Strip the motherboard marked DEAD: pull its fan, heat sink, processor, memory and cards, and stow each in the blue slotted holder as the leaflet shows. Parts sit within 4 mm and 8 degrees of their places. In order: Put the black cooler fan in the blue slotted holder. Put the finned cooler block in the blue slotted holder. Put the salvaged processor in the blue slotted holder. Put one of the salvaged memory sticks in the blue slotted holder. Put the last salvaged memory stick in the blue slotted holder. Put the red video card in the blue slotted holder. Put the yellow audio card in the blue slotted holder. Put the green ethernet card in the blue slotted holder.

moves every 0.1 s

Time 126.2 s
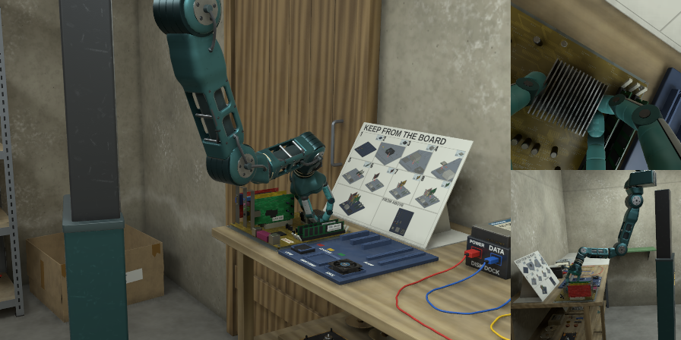C513 R546627671536591522553500415040t500436652i508505653m490506652e489574595

Rt500536496i470483473m530483477
Rt500540494i468481470m529483475
Ri469482472
R500498499t500539494m527484476
R500495499i470482473
R500491499
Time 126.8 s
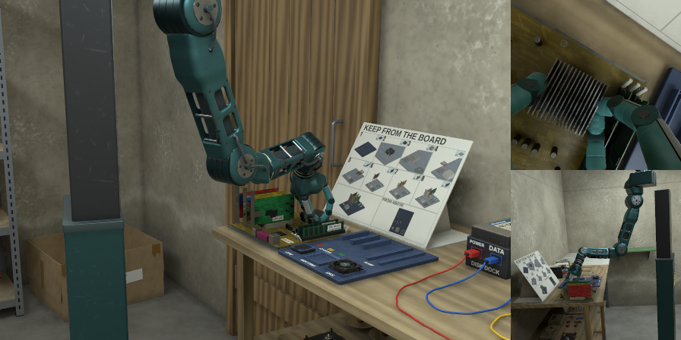C513 R546627671535591522553500415034t500437652i506503651m494503650e489574595

R500486499
R500480499
R499476495i471482473m526484477
R499474490i471482473m526484477
R499482475i471482473m526484477
